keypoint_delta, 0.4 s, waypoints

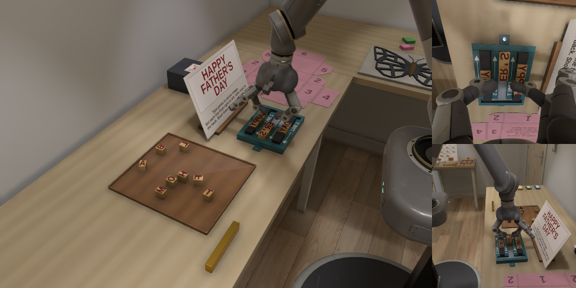R 165 626 913, -5 100 3, -87 -5 49, 23, tips 0 -24 158, 30 114 166, 0 22 161, -30 114 166. Camera 697, 0 63 78, 100 0 0

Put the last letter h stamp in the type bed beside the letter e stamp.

R470471436504499497496499501t500500500i500510491m500500500r500510492
